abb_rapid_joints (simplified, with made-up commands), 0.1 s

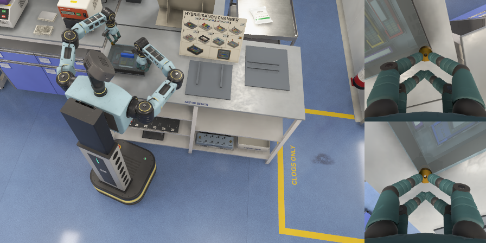R joints 85 16 -82 87 -95 96 -98, 473 -11 87, 0 0 -100, 98 -21 0, 7, tips 19 -12 131, 19 12 131, -19 6 130, -19 -4 130. L joints 99 34 -107 55 -77 85 102, 608 291 87, 0 0 -100, 13 99 0, 7, tips 19 12 130, 19 -11 130, -19 -6 130, -19 4 131. Torso joints 661. Base. Camera -601 -697 1660, 45 17 -88, 40 -92 3
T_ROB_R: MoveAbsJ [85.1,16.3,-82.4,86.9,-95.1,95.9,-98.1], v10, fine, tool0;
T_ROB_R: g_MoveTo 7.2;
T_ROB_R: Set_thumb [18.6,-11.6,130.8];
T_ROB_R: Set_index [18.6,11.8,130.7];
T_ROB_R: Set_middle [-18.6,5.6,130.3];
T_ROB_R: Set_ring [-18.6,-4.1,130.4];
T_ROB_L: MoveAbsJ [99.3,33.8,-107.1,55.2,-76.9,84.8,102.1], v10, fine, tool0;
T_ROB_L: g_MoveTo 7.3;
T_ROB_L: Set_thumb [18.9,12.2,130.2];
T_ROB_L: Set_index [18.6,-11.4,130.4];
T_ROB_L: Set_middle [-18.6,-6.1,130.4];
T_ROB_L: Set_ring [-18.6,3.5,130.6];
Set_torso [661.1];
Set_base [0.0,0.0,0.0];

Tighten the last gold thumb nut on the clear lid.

T_ROB_R: MoveAbsJ [82.8,15.8,-80.4,88.9,-97.1,97.4,-58.0], v100, fine, tool0;
T_ROB_R: g_MoveTo 0.0;
T_ROB_R: Set_thumb [18.4,12.3,116.9];
T_ROB_R: Set_index [18.6,-23.1,107.7];
T_ROB_R: Set_middle [-18.6,-26.8,106.8];
T_ROB_R: Set_ring [-18.6,29.0,105.0];
T_ROB_L: MoveAbsJ [98.7,34.5,-105.3,58.3,-78.5,85.1,67.8], v150, fine, tool0;
T_ROB_L: g_MoveTo 0.0;
T_ROB_L: Set_thumb [18.8,-11.7,117.2];
T_ROB_L: Set_index [18.6,22.6,108.4];
T_ROB_L: Set_middle [-18.6,26.3,106.8];
T_ROB_L: Set_ring [-18.6,-29.4,105.0];
Set_torso [662.6];
Set_base [0.0,0.2,0.0];
